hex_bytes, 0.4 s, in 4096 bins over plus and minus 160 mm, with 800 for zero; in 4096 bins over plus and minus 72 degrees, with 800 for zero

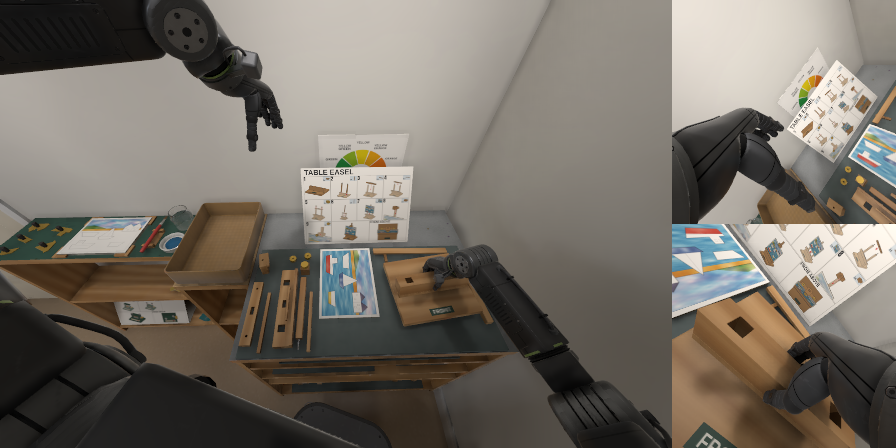R 298 629 352, 5 98 -20, -21 21 96, 33, tips 16 17 105, 18 63 106, 4 63 106, -10 62 102, -23 61 91. L -135 193 422, 0 100 0, -29 0 -96, 81, tips 13 10 103, 18 -89 104, 3 -90 105, -11 -90 102, -24 -88 86. Base. Head 17 46. Camera 723, 0 72 69, 100 0 0

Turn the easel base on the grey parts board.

84C7ED8087F684F97EC55800800800800800800800800800800800800800800800800800800800800800000800800800800800800800800800800800800800800800800800800800800
